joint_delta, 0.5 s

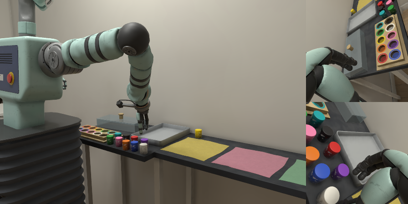R joints 5 104 -39 136 44 -24 51, 314 -328 104, 0 0 -100, 86 51 0, 48, tips 13 9 104, 18 69 105, 4 70 105. L joints 3 48 29 137 132 -127 27, 301 312 233, 0 0 -100, -58 82 0, 81, tips 13 10 103, 18 -89 104, 3 -90 105. Torso joints 286. Base. Camera -512 -1113 429, 74 65 -18, 66 -75 -2

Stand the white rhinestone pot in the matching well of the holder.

R500423472460485477468500t499500500i500501500m500500500
